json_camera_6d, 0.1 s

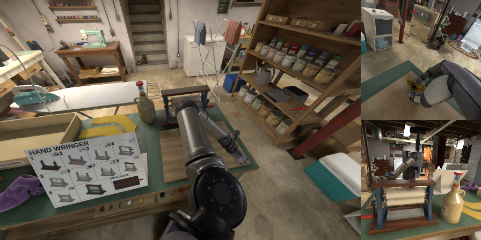R 359 226 700, 44 44 78, 47 63 -62, 12, tips 13 21 104, 13 56 105, 5 37 62, -9 34 55. Base. Head -56 46. Camera 683, 0 -70 -72
{"arm": {"position": [0.359, 0.226, 0.700], "rotation": [0.762, -0.644, -0.070, 0.473, 0.627, -0.618], "gripper": 0.012, "thumb": [0.013, 0.021, 0.104], "index": [0.013, 0.056, 0.105], "middle": [0.005, 0.037, 0.062], "ring": [-0.009, 0.034, 0.055]}, "base": [0.000, 0.000, 0.000], "head": [-0.973, 0.797]}

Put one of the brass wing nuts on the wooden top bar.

{"arm": {"position": [0.360, 0.227, 0.701], "rotation": [0.762, -0.644, -0.069, 0.474, 0.627, -0.618], "gripper": 0.010, "thumb": [0.013, 0.023, 0.104], "index": [0.013, 0.054, 0.105], "middle": [0.005, 0.036, 0.062], "ring": [-0.009, 0.034, 0.056]}, "base": [0.000, 0.000, 0.000], "head": [-0.973, 0.797]}
